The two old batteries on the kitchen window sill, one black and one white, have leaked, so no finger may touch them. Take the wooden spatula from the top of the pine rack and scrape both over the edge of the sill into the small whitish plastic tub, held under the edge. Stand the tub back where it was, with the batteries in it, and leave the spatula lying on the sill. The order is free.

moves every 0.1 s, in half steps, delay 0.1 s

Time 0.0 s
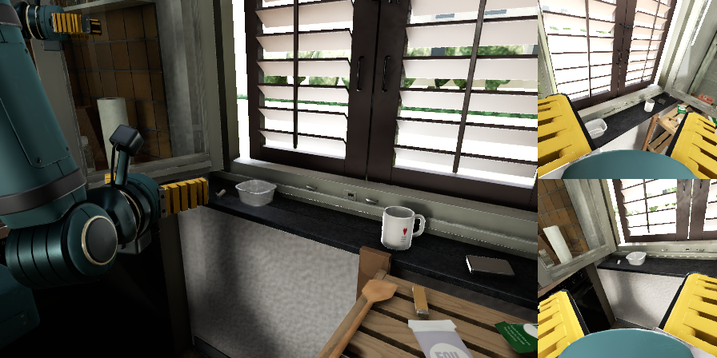C519 R460540370515507599599503485087e427456327 L406480460597507524524502403087e287449412

hold
R504502500 L500502498
R508506503496500502496 L502506496502502502500
R521518506489502505500 L506518487508506505500
R537530512483506506492 L511532477513510508495
R553544516477508509500 L516548468521514510500
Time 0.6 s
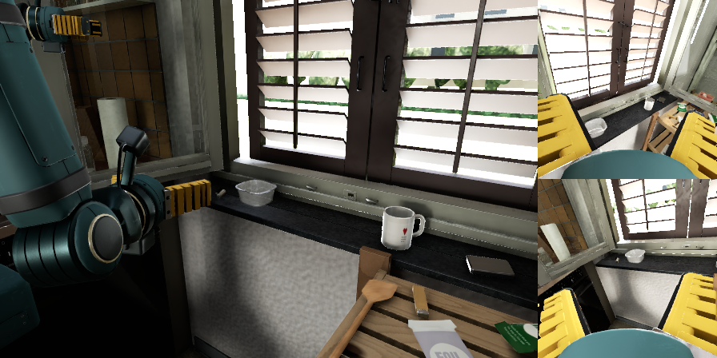C519 R463543371516512598599504483081e428457328 L406482459597509521521506402084e288449412

R566554518470508513493 L521558460525518513497
R574560518466508514500 L521566458527520513500
R576562519464510514494 L523568458528520515497
R575562516464510512500 L522568462528520515500
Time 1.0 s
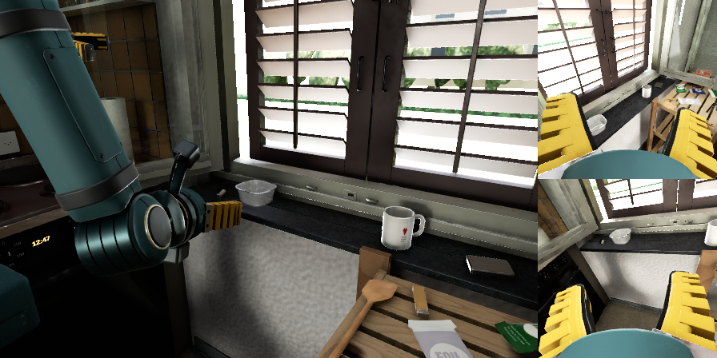C519 R479556376519537591597509476068e435461329 L411496450598516510505527404078e294449416

R575560514464510514493 L522566466526522515496
R575560512464510514500 L523566470526522515500
R573558512462510514493 L525566475526522515496
R569556512464510512500 L525564479526520515500
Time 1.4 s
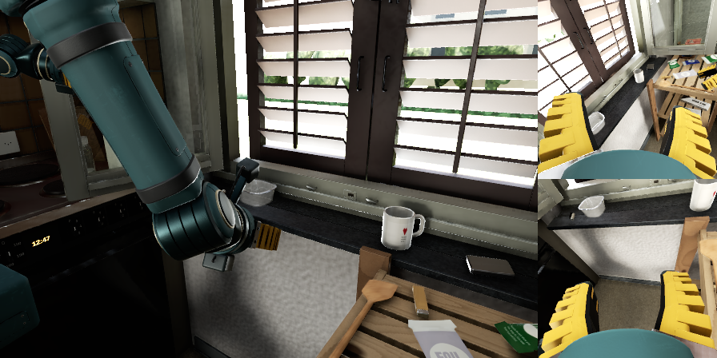C519 R492567378520557580594512468060e443466333 L415508444597524500489543410073e302450421

R569554510464510512493 L522564482526520515496
R566552507466510512500 L524560485526522515500
R562548507468510513494 L524560485526522515496
R558546506469510511500 L526560485526522515500
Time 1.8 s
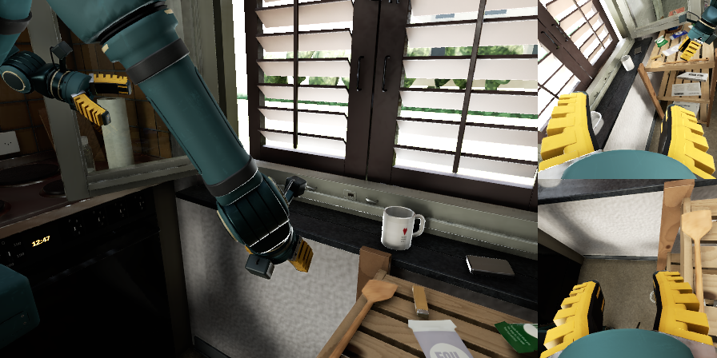C519 R506578380518577562591511459050e451472340 L420521440593535491471558424067e313452426

R556542506471508511493 L524560487527522513496
R558544505469508511500 L523558489529522513500
R560546505468508513492 L521558488526522515496
R560546505468510513500 L522556486526522515500
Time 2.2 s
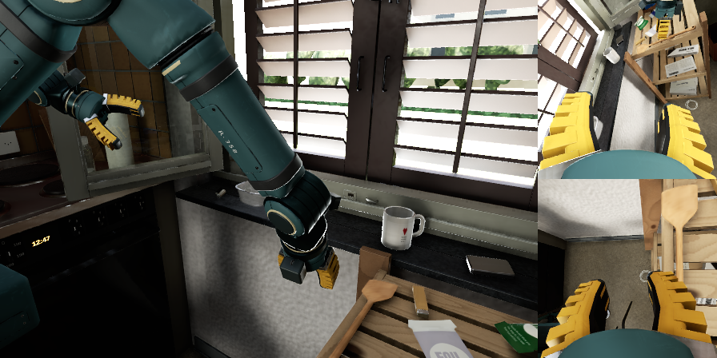C519 R520589381513591540587509451038e458481354 L426535437586548484452568445062e323455430

R562544503466510514493 L520556484526522515496
R564544503464510514500 L518556484528522515500
R564542503464510514494 L518556484528522515497
R556538502469510511500 L518548486525520513500
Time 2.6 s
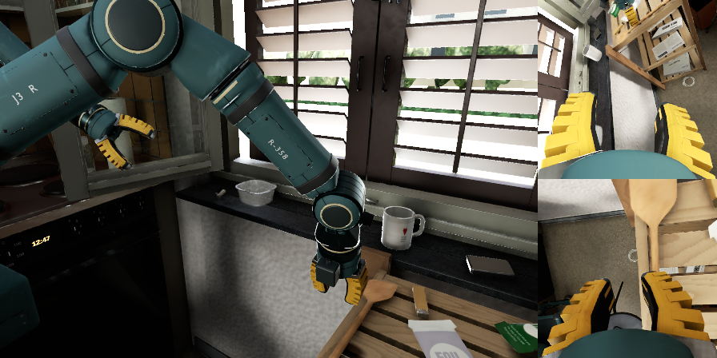C519 R532596382507598519583505445030e464497372 L429545434579559482439571465058e333458432

R548532501473508509500 L514542485521516510500
R534522502481506508500 L509528491515510508500
R520514502487502505500 L505516492509506505500
L502506496
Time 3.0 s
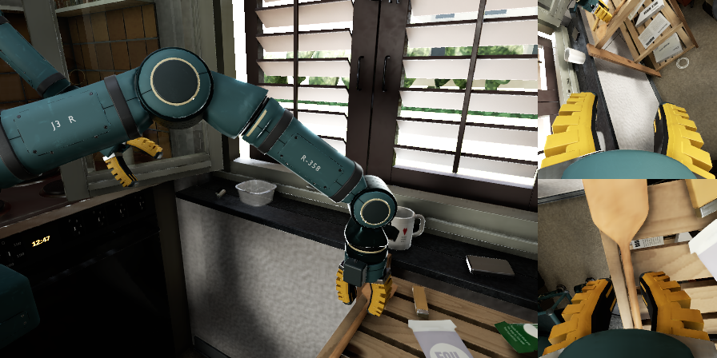C519 R541602382500600501580501440029e468511379 L432553432573567483431570481058e339460431

hold
hold
hold
R500502500
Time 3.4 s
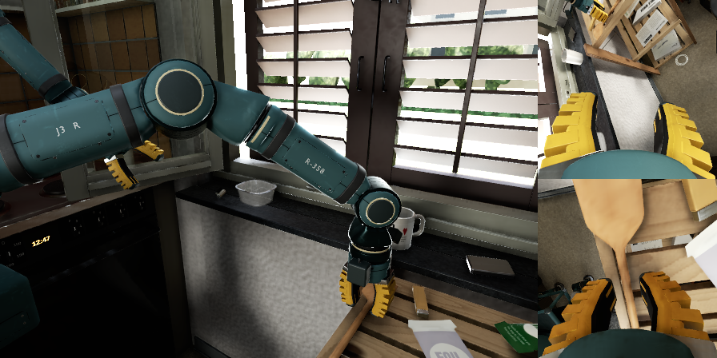C519 R541602382500600500580500441029e468512379 L432553431572567483431570482058e339460431

R500506500500502500500
R500510502
R500512502
R500512502
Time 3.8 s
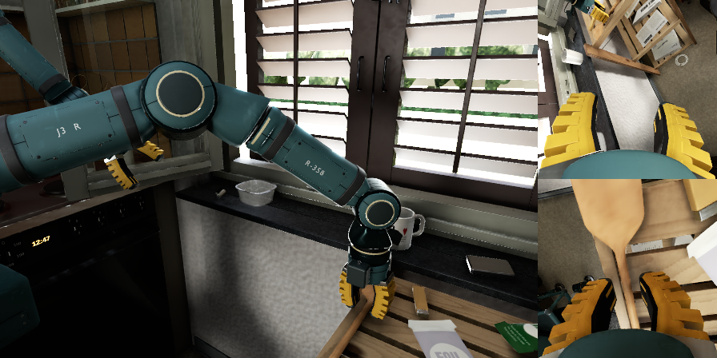C519 R541604383500600500580500440029e468513379 L432553431572567483431570482058e339460431

R500512500
R500512500
R500512500
R500512502
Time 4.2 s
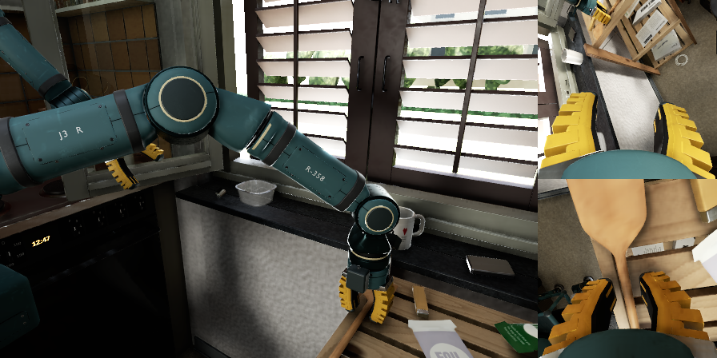C519 R541606383500600500580500440029e468515379 L432553431572567483431570482058e339460431

R500512500
R500512500
R500500500
hold
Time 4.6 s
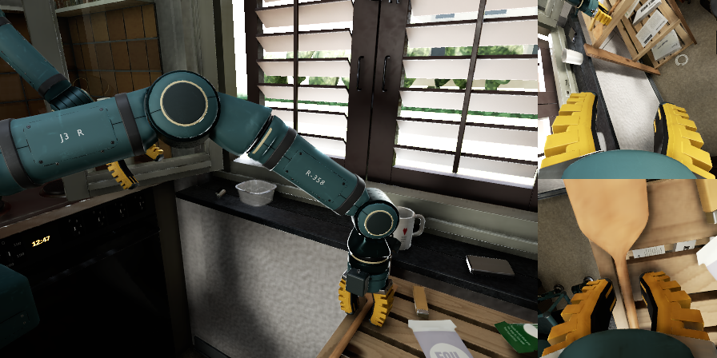C519 R541608383500600500580500440029e469515379 L432553431572567483431570482058e339460431

hold
hold
hold
hold
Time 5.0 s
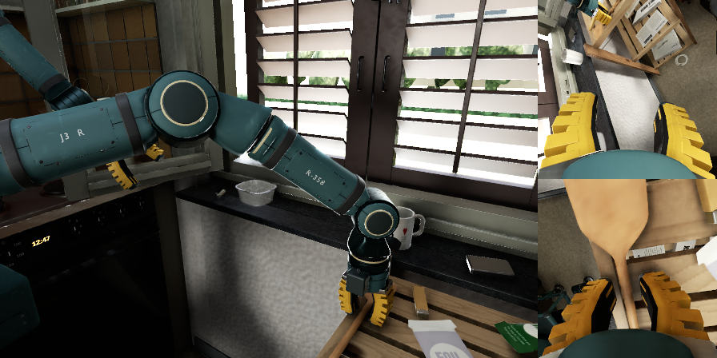C519 R541608383500600500580500440029e469515379 L432553431572567483431570482058e339460431

R500500500500500500490
R498500502500500500484
R493500505500496500500
R489500509498494498500
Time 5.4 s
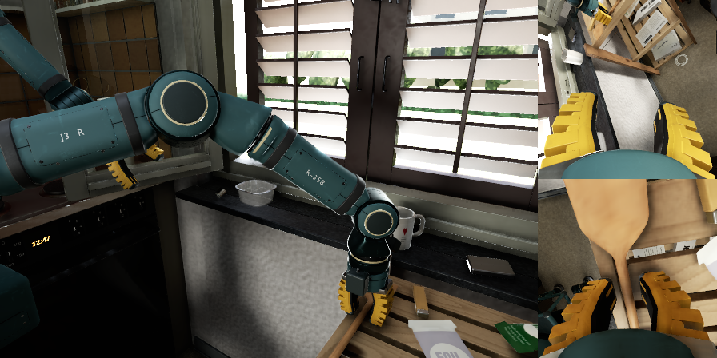C519 R540608383500600500580500441029e468515380 L432553431572567483431570482058e339460431

R487498511495492491500
R485500510491490487500
R485502512486490480500
R489504509484492478500
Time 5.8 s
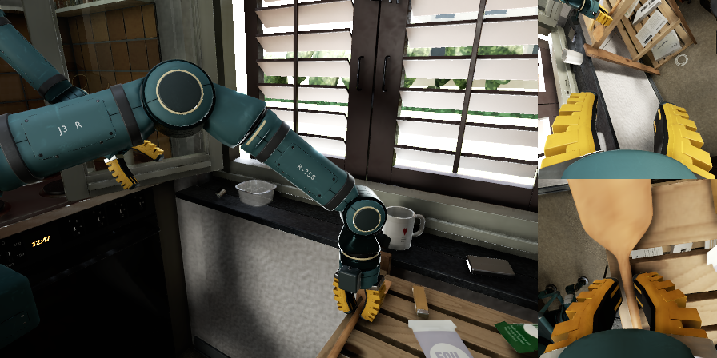C519 R538608385507600496583492445015e465510385 L432553431572567483431570482058e339460431

R491506507488496481500
R496506502491498487500
hold
R500500500498500498500
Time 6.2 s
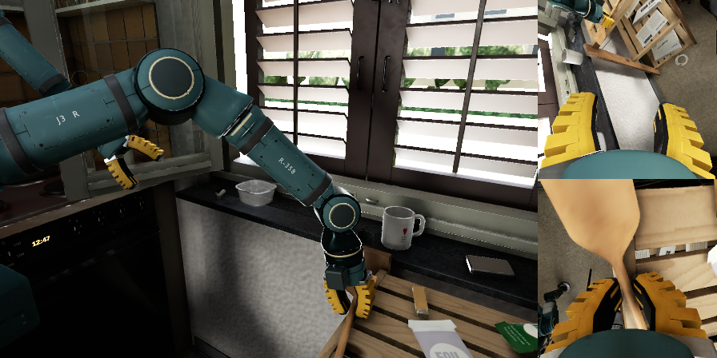C519 R537609386519598488583478449015e461508390 L432553431572567483431570482058e339460431

hold
R500500502500500500485
hold
R500500500
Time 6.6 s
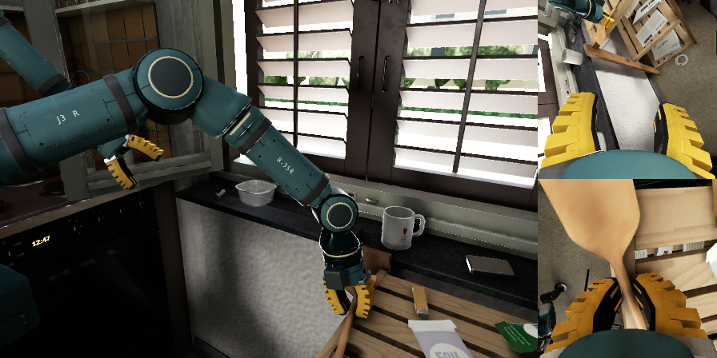C519 R536609386519597488583477449015e461508390 L432553431572567483431570482058e339460431

hold
hold
hold
hold
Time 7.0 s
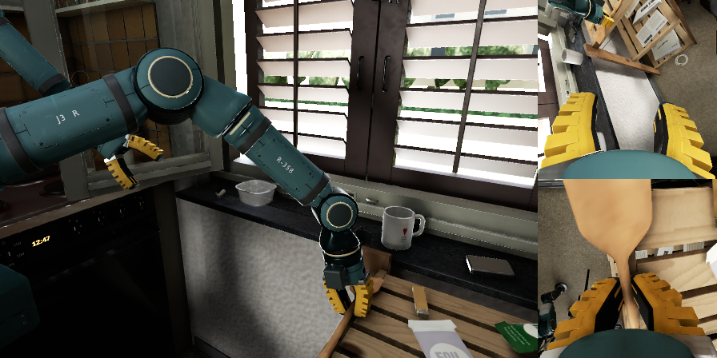C519 R536608386519597488583477449009e461508390 L432553431572567483431570482058e339460431

hold
R500500498 L500502500
R500496500 L502504498502502500497
R498484502 L502508496504504502500
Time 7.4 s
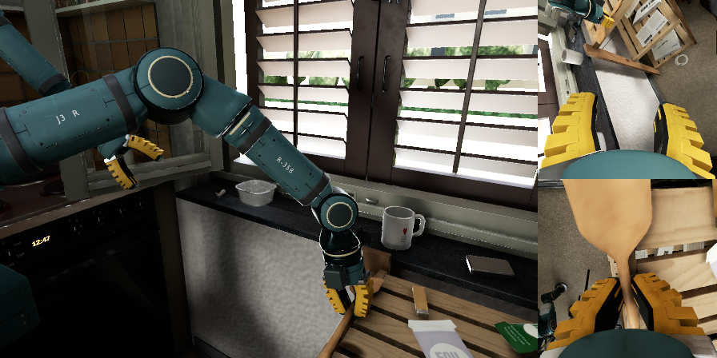C519 R536608386519597488583478449008e461508390 L432554431572567483431570482058e339460431

R493472507 L504510496508504505500
R482464516502500502500 L505514494509506505500
R469462527504500504500 L507518493511508505495
R453462543506498505500 L509524493513510506500
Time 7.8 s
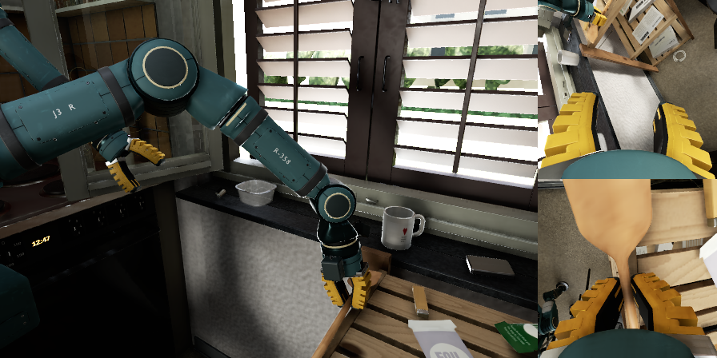C519 R534602388519598489583479449008e458501391 L433556430569570484428569489055e342461431

R437466555507496507500 L509528491515512508497
R427470562509496509500 L509530489517512510500
R425472562511496511500 L509530489517512510496
R422472564513496512500 L511530489517514510500
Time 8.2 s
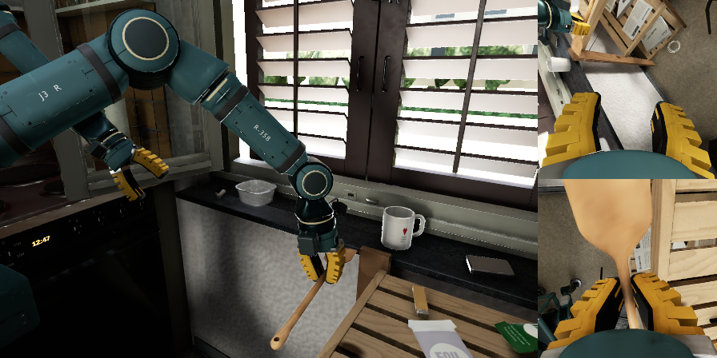C519 R521596400514599495585485450008e450491394 L435562428564576486424565502052e348463428

R420472563515496514500 L511530491519514510497
R421476560517496514500 L511530491519512510500
R421478560519494514500 L511530491519512508497
R423482560519494514500 L511528489519512508500
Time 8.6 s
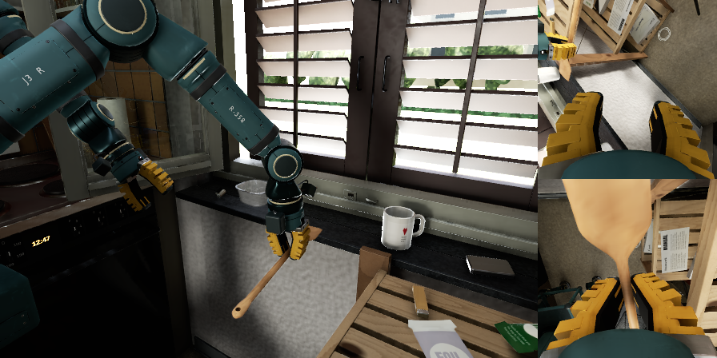C519 R504590413505600507588499452008e443481392 L438568426557582491420558518049e356464421

R421486560518494516500 L509528491517512510497
R419488561520496516500 L511526491517514510500
R421490560520496516500 L511526491517512510497
R418490563518494516500 L509526493517512510500
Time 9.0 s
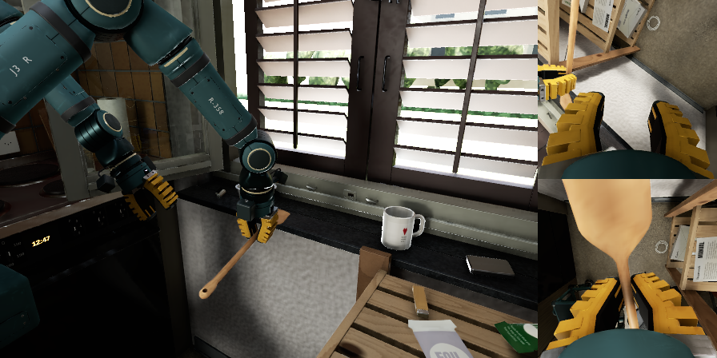C519 R488587425494598520589514456008e440476389 L440574424551586496419549533047e364467411

R416490565518492516500 L509526491517512510497
R418490563518494516500 L509522493515510508500
R423488560518494516500 L509518495513508506500
R432488553517494514500 L506516497511508505500
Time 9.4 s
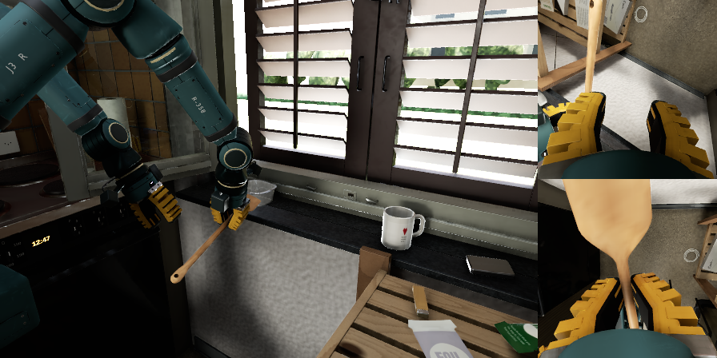C519 R469585440481592534588532464008e439474388 L442580423545589503420539545046e371470401

R447490540513496512500 L504512498508506505500
R465494526509496509500 L504508496506504503500
R482498514
hold
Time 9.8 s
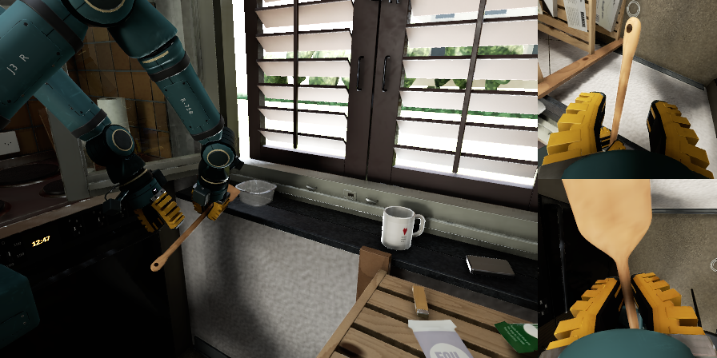C519 R461584446475588539587539468008e439474388 L443581422543590506420535549046e373472398

R498500502
hold
hold
L502506500500500500495
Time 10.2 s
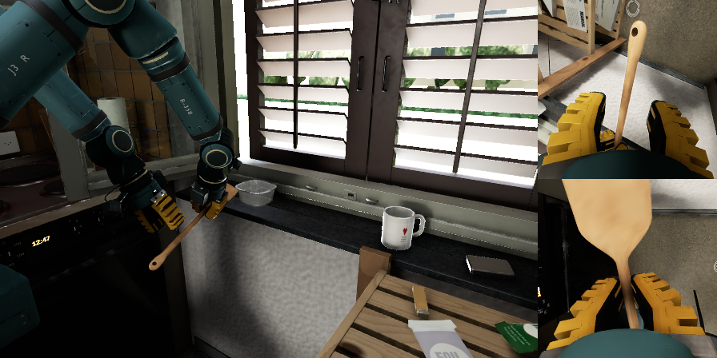C519 R460584446474588539586539469008e439474388 L443581422543590506420535549046e373472398

L506512501498500498487
L510524503498502496500
L514532504497504494486
L516538504497504492500
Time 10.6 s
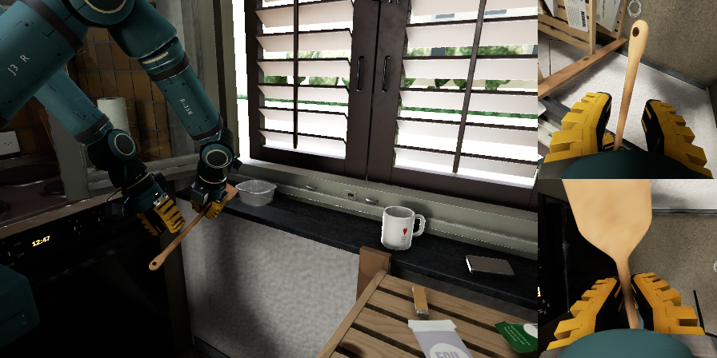C519 R460584446474588539587539468008e439474388 L444585423545589505421537550031e374475406

L516536504497502492495
L512526503497500494500
L508516501
L504506500498502498500
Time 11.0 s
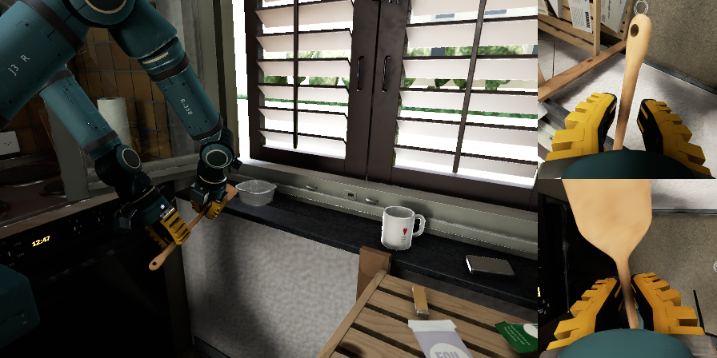C519 R460584447474588539586539468008e439474388 L447591423549587502424542549026e374480420

hold
hold
L500500498500500500474
hold
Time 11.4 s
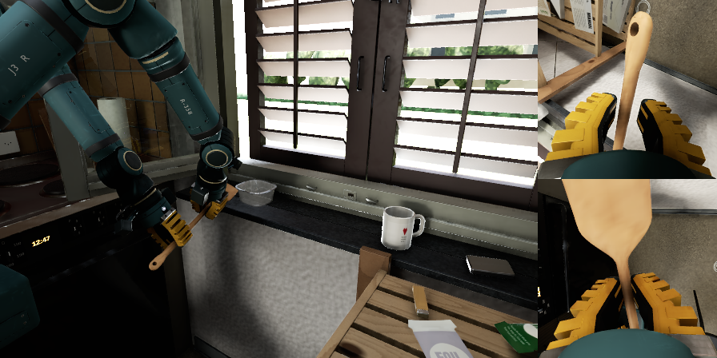C519 R460584447474588539586539468008e439474388 L447592423550587501424542550026e374480421

L500500500
hold
hold
hold
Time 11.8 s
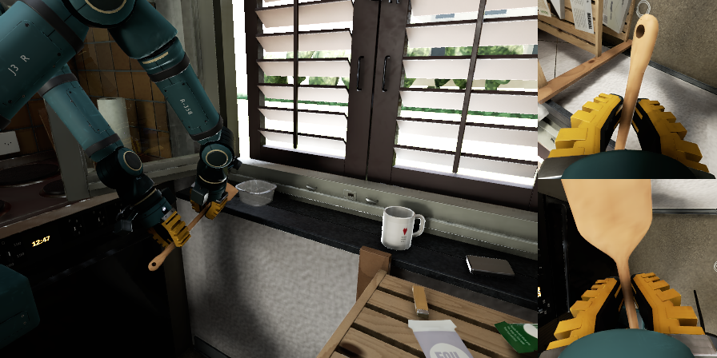C519 R460584447474588539586539468008e439474388 L447592423550587501425542550010e374481421

hold
hold
R502500498500500500525
hold
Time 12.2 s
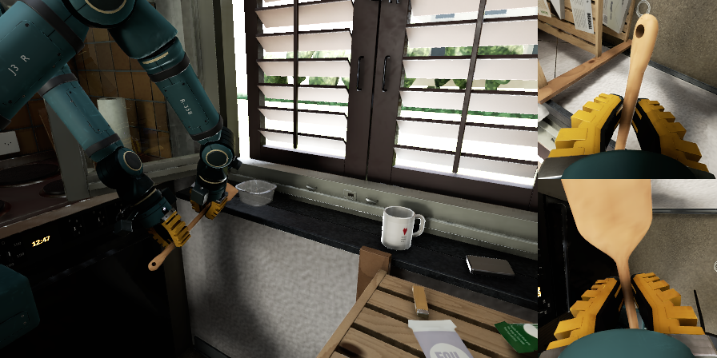C519 R460584447474588539586539468008e439474388 L447592423550587501425542550010e374481421

hold
hold
R500498500
hold
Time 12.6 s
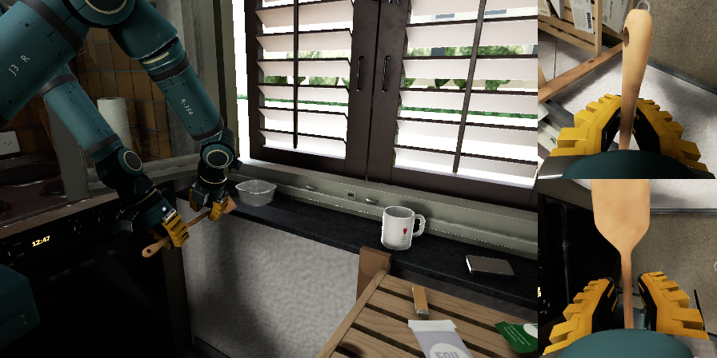C519 R461584446474588539586539468033e439474388 L447592423550587501424542550000e374481421

R500498500
R500496498
R505484494
R508470487
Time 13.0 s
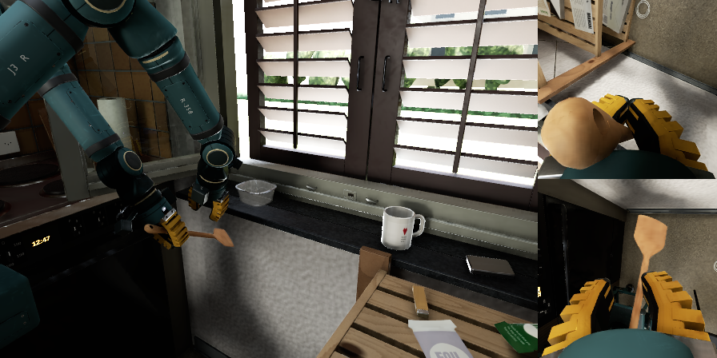C519 R461583446474588539586539468033e438473387 L447592423550587501424542550000e374481421

R512462487500496498500
R513460495498492496500
R513466510497484492500 L498500502
R513476528497478488500 L494502503
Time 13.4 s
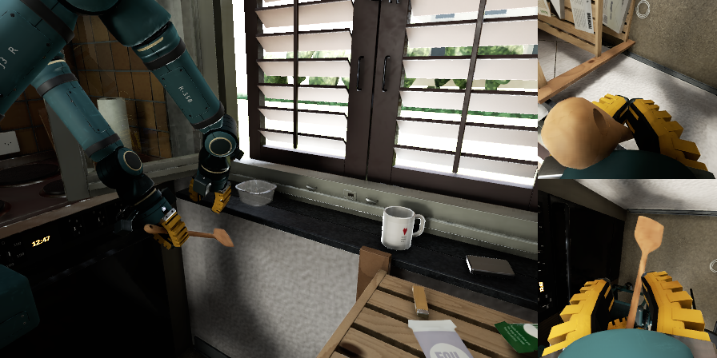C519 R463575444475589538588537471033e436469385 L447592423550587501424542550000e374480421

R510490539496472483500 L485504510500502502500
R509498545496470481500 L472508519502504504500
R509504549496468481500 L456510531501504506500
R511508549496468481500 L443514538501506506500
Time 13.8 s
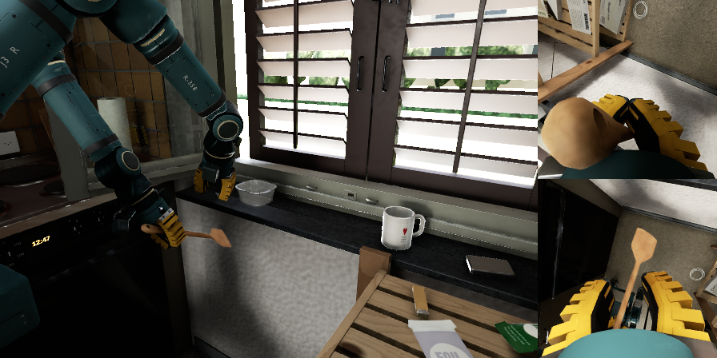C519 R465573452478593531596526489033e433472392 L443593426548588501425541551000e371480426

R512510552496468481500 L435516545503508508500
R513510550496470481500 L434512549503508510500
R513510550498472482500 L440506552502508514500
R513512550498472482500 L446500554502510516500
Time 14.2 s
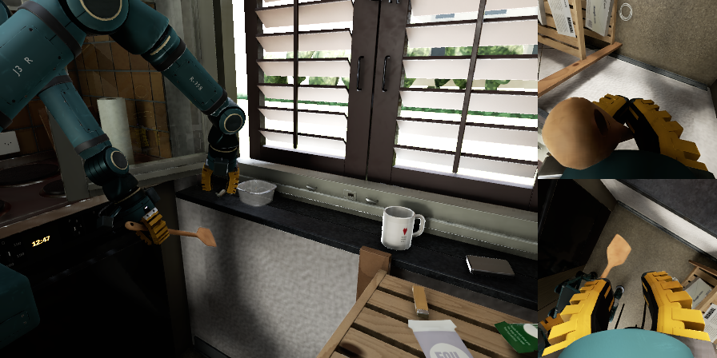C519 R468575463485596523599513511033e431478401 L430596436542591500425535556000e366478432

R514512552498470482500 L454496555504510519500
R516510554500470482500 L461492556504510521500e527492441
R518510558500468482500 L465492558505510525500
R520512559500470482500 L469494559505506527500
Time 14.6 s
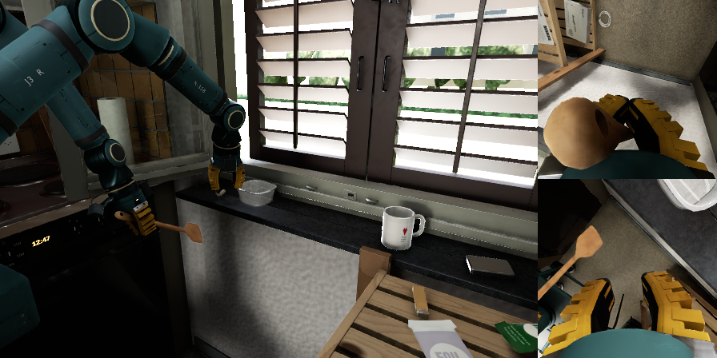C519 R471577474492598520595501532033e430486409 L421595447530595498425524562000e370476422

R517516562498468480500 L467500563507504529500
R519520565498468480500 L466504567509504531500
R519524567500468480500 L470506569509504531500
R521526565500470482500 L476506570509502531500
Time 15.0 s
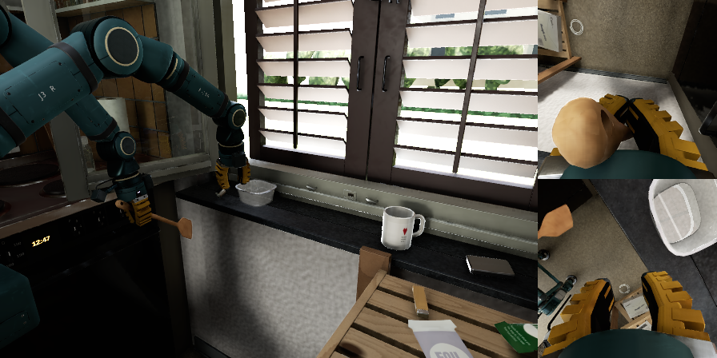C519 R475581487502598518584489553033e429498418 L414595460509600502425505565000e378483415

R517526560500472484500 L482504566509502529500
R516524554500476486500 L488500557509502525500
R512520540499480488500 L493500542508502519500
R507512525501488492500 L495500524505502511500
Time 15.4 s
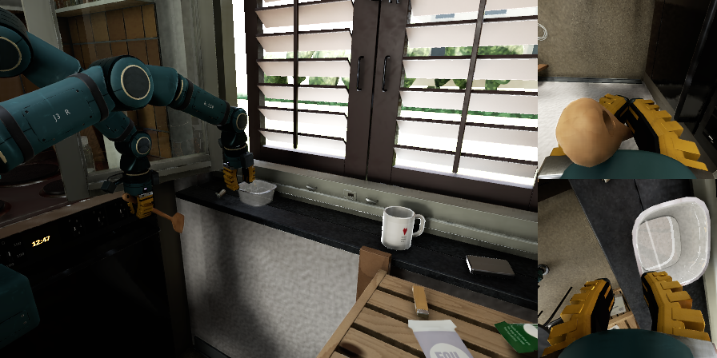C519 R479586499509598518571481568033e430513423 L410595473489599508426487566000e384492414

R503504510 L497500512
R502500502
hold
hold
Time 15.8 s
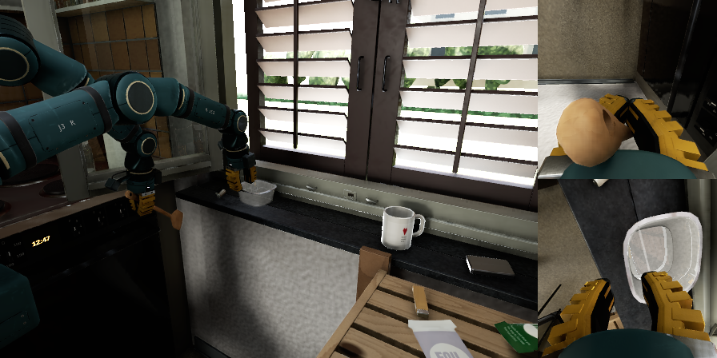C519 R479587501510598519568479571033e430515424 L410595476487599509427484566000e385493415

R498500498
R496496496498502504500 L500498498
R495490491497508510500
R494486483496514516500 L500498496
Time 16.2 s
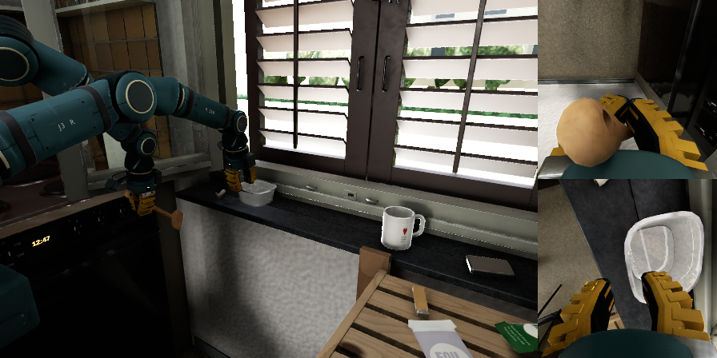C519 R479586501509598518569481570033e430515424 L410595475487599509427484566000e385492414

R489480477494518521500 L500498496500502500500
R483476472493520527500 L501496494
R481478472493522529500 L501494492500504500500
R481482470491524529500 L501494490
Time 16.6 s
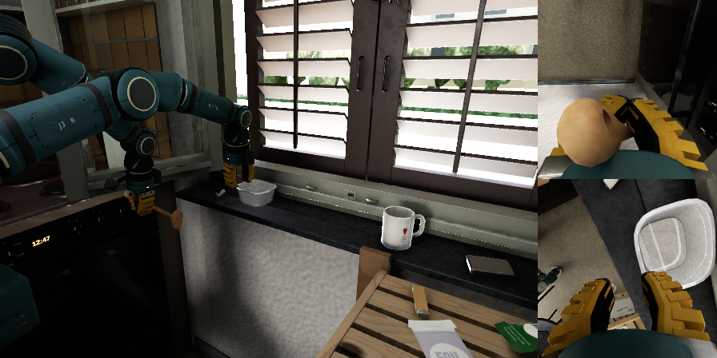C519 R476582496495599514580496560033e433512421 L410595474487599509428484567000e384491414

R479486469489522529500 L499492490500504500500e502496484
R475488471489522529500 L499492490500506500500e502494484
R475492473491524529500 L500490486500506500500e498490486
R475496471491524529500 L500490484500506500500e495486487
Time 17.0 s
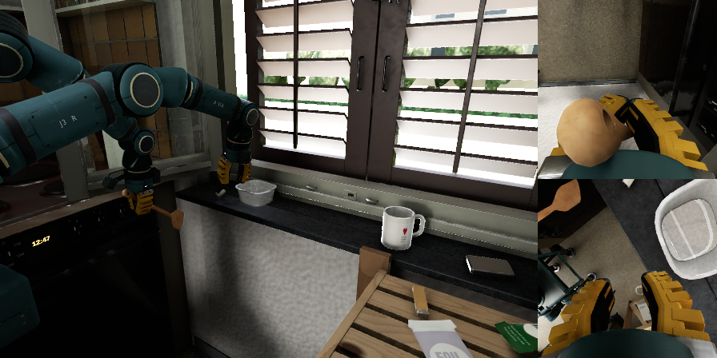C519 R471579490477597509587517546033e436509419 L410593472487599510430484570000e384490411

R475502473489522529500 L500490484500508500500e495488487
R473502475489522529500 L500488484500508500500e493486487
R472508477487522529500 L500488484500506500500e493486487
R473508475487524529500 L500488484502506500500e493486487
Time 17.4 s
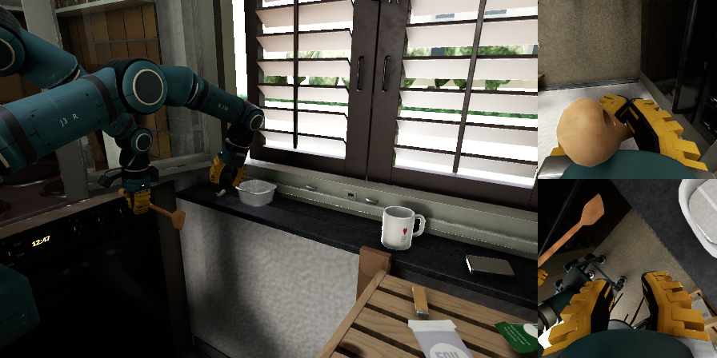C519 R466580484459591507588538529033e438509416 L410591469488599510434484573000e383487408

R474510477487524527500 L500488484502508500500e495486487
R476510477487524527500 L500488484500508500500
R478510479487524527500 L500486484500508500500
R480510480489524529500 L500490482500506500500
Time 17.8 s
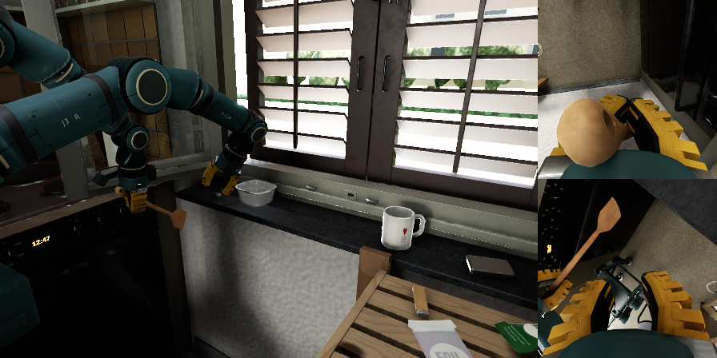C519 R461582479443582508582556509033e441508414 L410588465488599511438484577000e382484406

R480506482489524527500 L500490482500506500500
R482506482487524527500 L500488484500508500500
R482504482487524527500 L500486484500508500500
R482506482487522529500 L500488484500508500500
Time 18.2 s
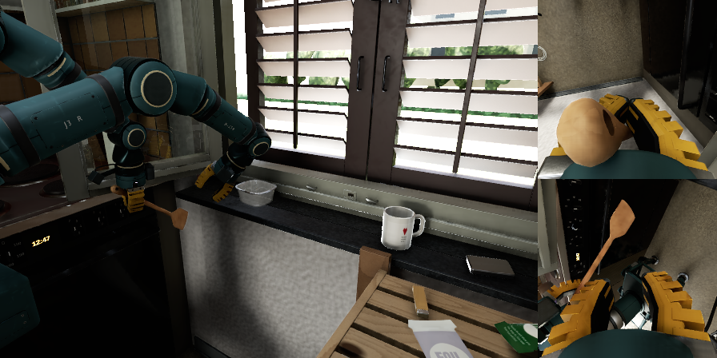C519 R456583476430570512569571490033e445509411 L410586462489599512442484580000e380481403

R482504484489522527500 L500490484500506500500
R480506484489524527500 L500488484500508500500
R482504484489522527500 L500488484500508500500
R480504484489522529500 L500488482500508500500
